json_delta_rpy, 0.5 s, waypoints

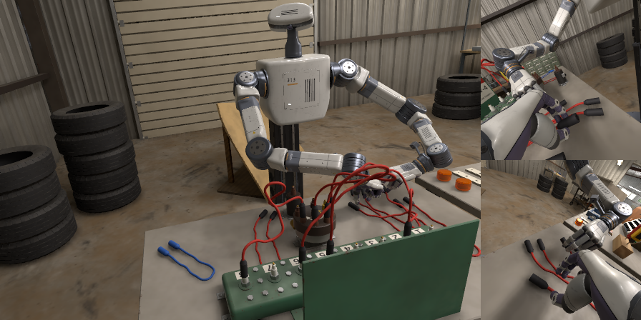R 468 85 61, -22 -1 -98, -27 96 5, 32, tips 15 23 124, 24 70 125, 6 70 125, -10 41 66, -21 39 60. L 427 207 58, -28 -35 -90, -1 93 -36, 13, tips 15 -30 124, 24 -58 126, 6 -59 125, -10 -42 57, -22 -41 51. Base. Camera 1392 -538 674, -91 18 -37, 23 97 -9

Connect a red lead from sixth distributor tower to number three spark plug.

{"right": {"position": {"x": -26.2, "y": -5.3, "z": -34.7}, "rotation": {"roll": 0.0, "pitch": 0.2, "yaw": -4.0}, "thumb": {"thumb_x": -0.2, "thumb_y": -0.2, "thumb_z": 0.0}, "index": {"index_x": 0.0, "index_y": 0.4, "index_z": 0.5}, "middle": {"middle_x": 0.0, "middle_y": 0.3, "middle_z": -0.3}, "ring": {"ring_x": 0.0, "ring_y": -0.5, "ring_z": 0.2}, "little": {"little_x": 0.4, "little_y": 0.0, "little_z": 0.2}}, "left": {"position": {"x": -0.3, "y": -0.7, "z": -0.3}, "rotation": {"roll": -0.1, "pitch": 0.0, "yaw": 0.1}, "grip": 0.00, "thumb": {"thumb_x": 2.4, "thumb_y": -17.0, "thumb_z": -5.1}, "index": {"index_x": -1.9, "index_y": 9.6, "index_z": -3.0}, "middle": {"middle_x": 0.2, "middle_y": 5.5, "middle_z": -2.0}, "ring": {"ring_x": 0.3, "ring_y": 0.1, "ring_z": 0.0}, "little": {"little_x": 0.5, "little_y": 0.5, "little_z": 0.3}}}
